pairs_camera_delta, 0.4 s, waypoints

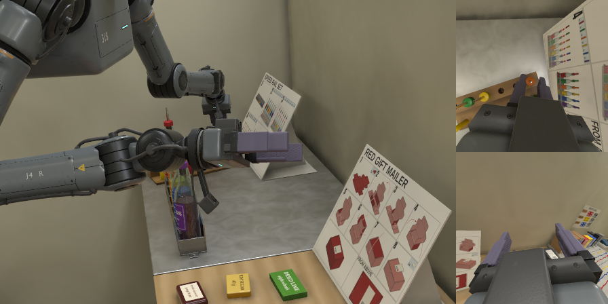R 92 -7 1008, 95 -2 -30, -30 -15 -94, 94. L -29 -101 2322, 11 64 76, 99 -5 -10, 26. Base. Camera 788, -9 -94 -32

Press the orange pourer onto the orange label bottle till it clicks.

R: position x=+0 y=+0 z=+0 | L: position x=+3 y=+19 z=+11 rotation rx=+0.5 ry=+0.5 rz=-0.3 | base forward=+0 left=+0 turn_left=+0.0
